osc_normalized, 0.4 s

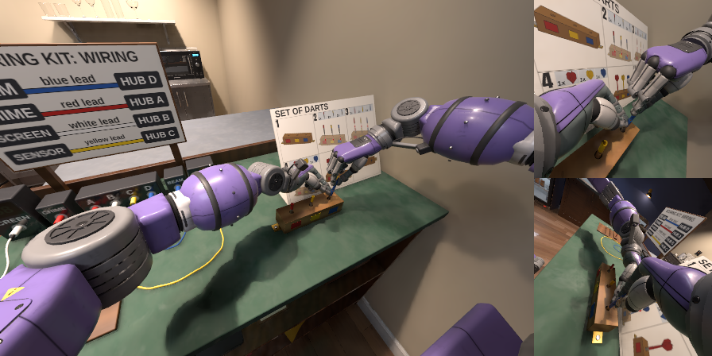R 443 -373 112, 7 19 -98, 31 93 20, 0, tips 13 39 125, 16 55 126, 7 44 69, -10 41 61. L 454 -359 77, -46 -67 -58, -83 56 0, 0, tips 12 -44 124, 17 -51 125, 6 -44 67, -10 -41 60. Base. Head -24 38. Camera 171 -34 428, 72 -32 -62, -41 -91 0

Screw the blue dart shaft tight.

[0.000, 0.000, 0.000, 0.000, 0.000, 0.000, 0.93, -0.027, -0.095, 0.020, -0.003, 0.090, 0.021, 0.000, 0.000, 0.000, 0.000, 0.000, 0.000, 0.000, 0.000, 0.000, 0.000, 0.000, 0.000, 1.00, 0.000, 0.000, 0.000, 0.000, 0.000, 0.000, 0.000, 0.000, 0.000, 0.000, 0.000, 0.000, 0.000, 0.000, 0.000, 0.000, 0.000]
